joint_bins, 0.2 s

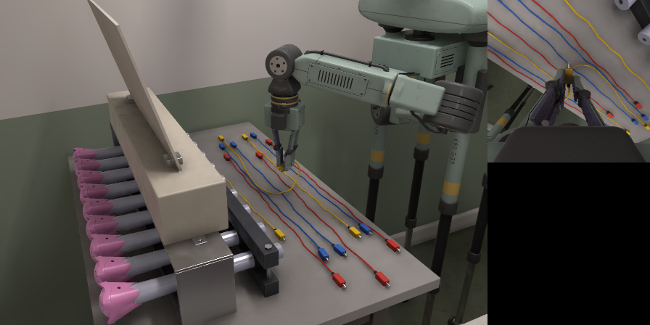R joints -62 107 70 118 -115 -99 -92, 614 -9 103, 0 0 -100, 50 -86 0, 12. Torso joints 593. Base. Camera 1235 771 600, -48 -75 -45, -83 56 -4

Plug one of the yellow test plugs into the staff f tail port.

145 131 129 128 128 131 140 0 128 128 128 128
